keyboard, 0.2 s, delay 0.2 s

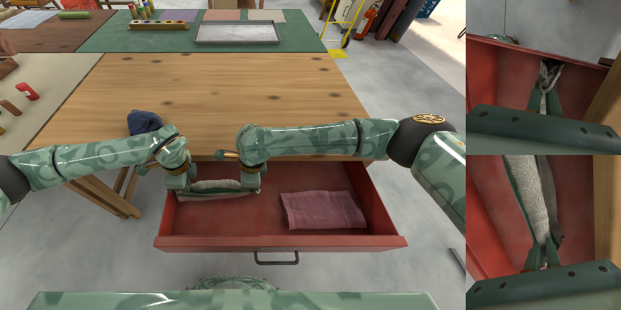R 43 523 257, -3 100 0, 1 0 100, 11. L -147 523 252, -1 100 -1, 1 1 100, 11. Base. Head 0 54. Camera 1287, 0 81 58, 100 0 0

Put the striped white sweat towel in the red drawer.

R> f26 s24 x6 L> f25 s24 x5
